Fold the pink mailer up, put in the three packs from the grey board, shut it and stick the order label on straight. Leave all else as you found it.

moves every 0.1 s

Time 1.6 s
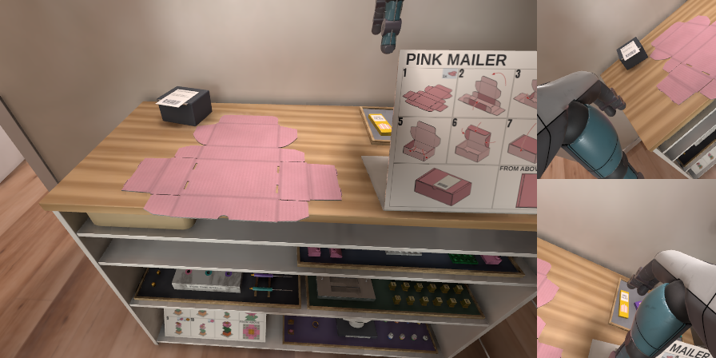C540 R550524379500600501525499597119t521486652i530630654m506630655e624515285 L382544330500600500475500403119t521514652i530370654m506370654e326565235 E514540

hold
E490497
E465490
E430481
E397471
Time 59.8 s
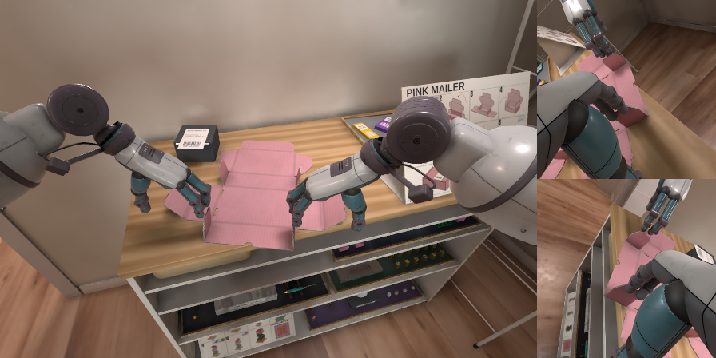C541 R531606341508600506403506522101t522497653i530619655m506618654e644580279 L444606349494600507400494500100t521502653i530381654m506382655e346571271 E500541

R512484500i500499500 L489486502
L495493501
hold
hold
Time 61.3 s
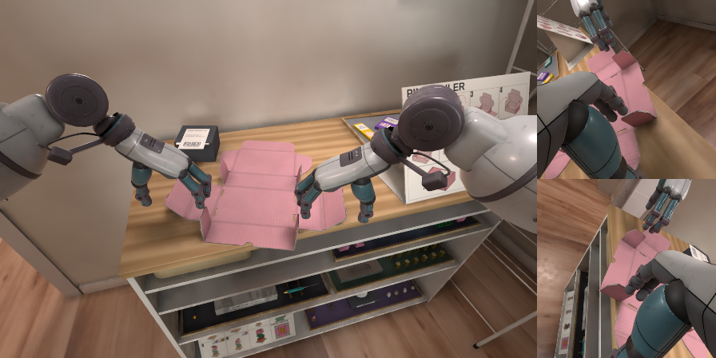C541 R534604345507599507402505521094t522501653i530615655m506615654e646578278 L448604353494600505401495490094t522499653i530385654m506384655e348571275 E500541

R511505530504497502500t499511500i500489500m500489500 L545501522499479497500t500495500i500506500m500505500e519507525
R510504529504497502500t499511500i500489500m500489500 L544500521499479497500t500499500i500501500m500500499
R509503527505497502500t500504500i500498500m500499500 L544500521500479497500t500493501i500505501m500502500
R509503527505497502500t501513500i500492500m500496500 L543501521500480497500t500499500i500501500
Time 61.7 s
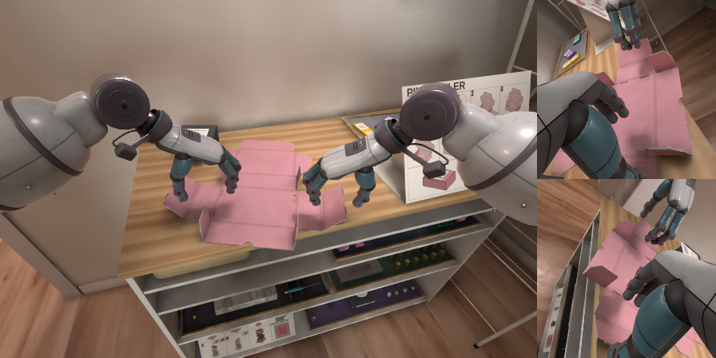C541 R538605357504599513401502517070t521513653i530603655m506603654e644579279 L465604361497600501407497463086t522495653i530389655m506387654e357574285 E500541

R509503526504497502500t500499500i500498500e498500503 L543505520500480497500t500497500i500502500
R506503518503498501500t500499500i500499500m500499500 L537515517500483497500t500492500i500506500m500503500
Rt500497500i500501500m500499500 L529526513500487498500t500501500i500499500m500501500
R500500500m500499500 L516537507501492499500t500502500i500498500m500502500
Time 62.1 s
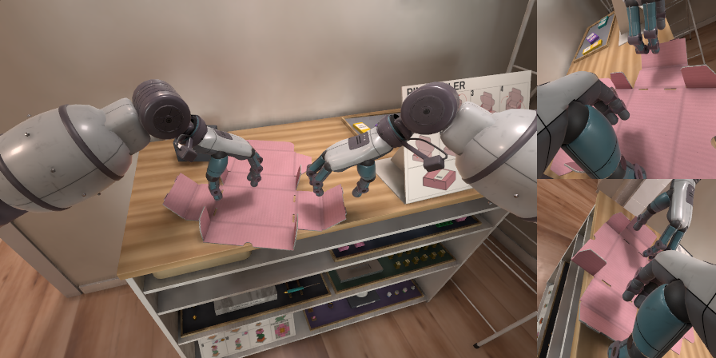C541 R540606364502599517401499514067t521514653i530601655m506602654e643579280 L479609368499600499418499442076t522489654i530394655m506390654e366579292 E500541

Rt500501500 L506540503
L501532500501499500500i500499500e500511494
L500521500499500501500
L501513501
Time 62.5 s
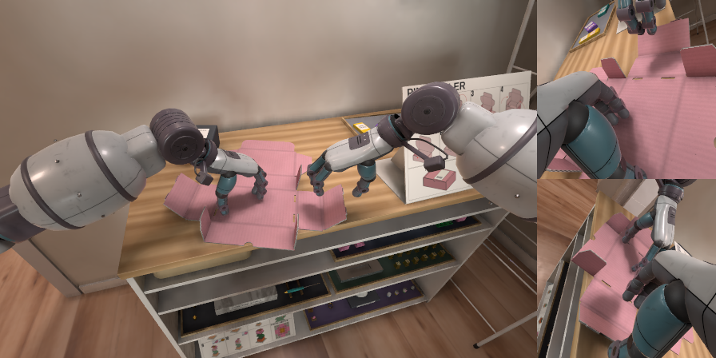C541 R540606364502598517401499514066t522515653i530601655m506601654e644579280 L481622369499600499420499439081t522493654i530391655m506391655e368584292 E500541

L501513500499501502500
L500514500499500502500
L500518500498500503500m500498501
L500519500
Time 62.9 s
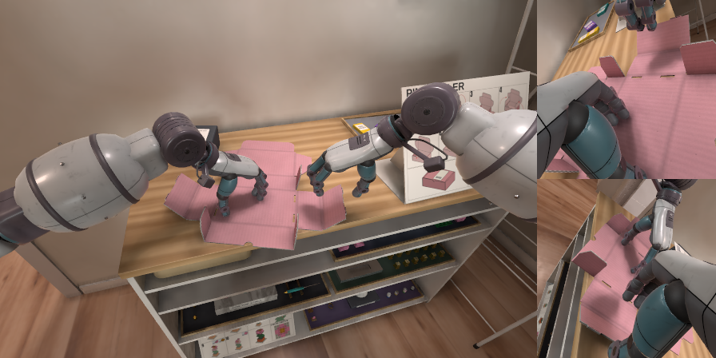C541 R540606365502598518401499514066t522515653i530601655m506601654e644579281 L482623370500600500420500439080t522493654i530392654m506393654e368586292 E500541

Lm500497501
Li500498500m500496501
hold
Li500497500m500495501
Lm500494501
hold
R500502504 Lt500501499m501493501
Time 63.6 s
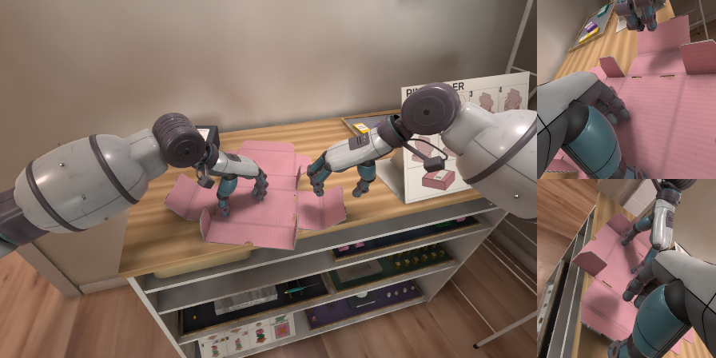C541 R540606364502598518401499514066t522515653i530601655m506601654e644579281 L482623370500600500420500440080t521493653i530392654m506393654e368586292 E500541

R500503505 Li500496500
Li500496501
Lm501493502
Li500496501m500492502
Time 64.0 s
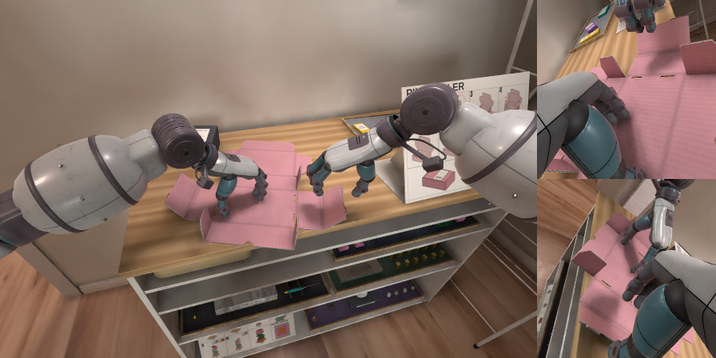C541 R540606365502598518401499514066t522515653i530601655m506601654e643580281 L482623370501600501420501440081t522493653i530392655m506391654e368586292 E500541

hold
R501504503 Lt499501501
R501516504
R501528504 Li501495500
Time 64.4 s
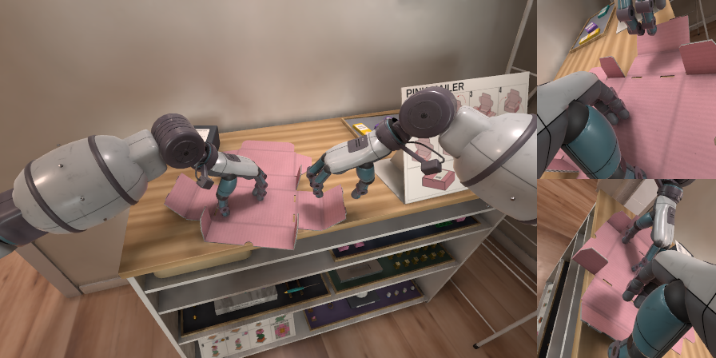C541 R540609365502598517401499514066t522515653i530601655m506601654e644580281 L482623370500600501420501439081t521493653i530392655m506391654e368586292 E500541

R502536504499501500500
R501533504t500502500i500498500m500498500
R499522504t499500500i500499500m500499500 Li501495499
R497510503t500504500i500498500m500499500
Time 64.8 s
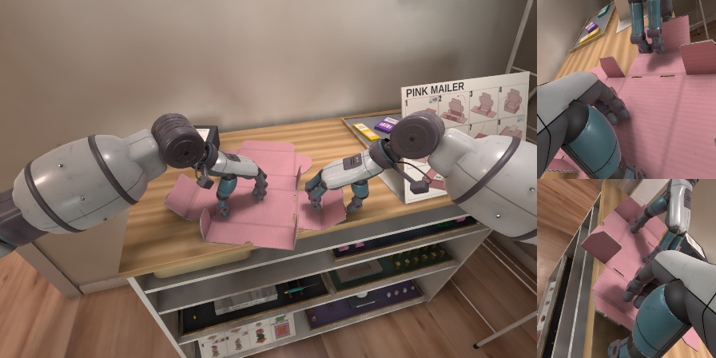C541 R540619366502599517401499515064t521516653i530600655m506600654e643585278 L482623370500600501420500439081t521493654i530392655m506391654e368586292 E500541

R497503503t500501500m500499500 Li501494499
R497503503t500504500i500495500m500495500
R496503503t500507500i500492500m500492500
R496503503t500510500i500490500m500490500 Lm499493502
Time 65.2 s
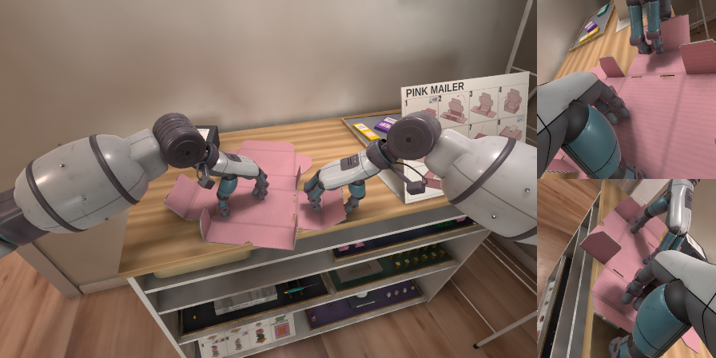C541 R539620366502599517401499515052t521521653i530593655m506593654e642585279 L482623370499600501420500439083t521493654i530389654m506391654e368586292 E500541

R496503503t500511500i500489500m500489500 Li500497500
R496502503t500510500i500494500m500489500 Lt500501499
R496503503t500510500i500494500m500495500
R496503503t500496500i500493500m500495500 Li500498500m499492502
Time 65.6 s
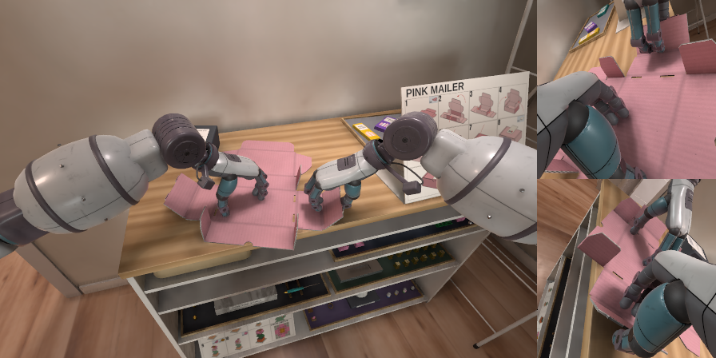C541 R537620366502599517401499515032t521531654i530585655m506583654e641586280 L482623370499600501420500440083t521494653i530389654m506391654e368586292 E500541

R496504503i500494500m500495500 Li500498501
R497503503i500494500m500493500
R497503503i500494500 Li500499501
R497503503i500494500m500495500 Lm499492502
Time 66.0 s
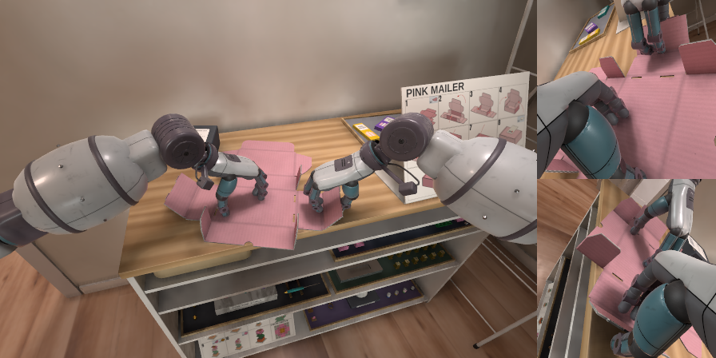C541 R536621366502599517401499515031t521525654i530577655m506576655e640587281 L482623370500600501420501440083t521494653i530389655m506391654e368586292 E500541

Ri500494500m500495500 Lt500500501
Rt500505500i500498500m500499500
Rt501509499i500497499m500500499 Li501500500
Rt501512498i500496498m500500499
